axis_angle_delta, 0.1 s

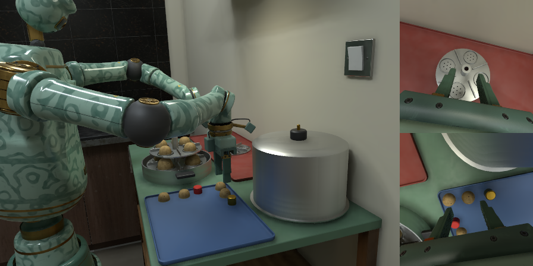R 545 -218 69, 0 0 -100, 2 -100 0, 55. L 701 183 85, 65 0 -76, 0 -100 0, 44. Base. Camera 279 -996 399, 25 94 -24, 96 -27 -6

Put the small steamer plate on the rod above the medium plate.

right position: 0.4 -0.6 -0.4; rotation: 0.10 -0.19 -0.98 1.1
left position: 0.0 0.0 0.1; rotation: -0.32 -0.95 -0.01 0.2
base: 0.0 0.0 0.0
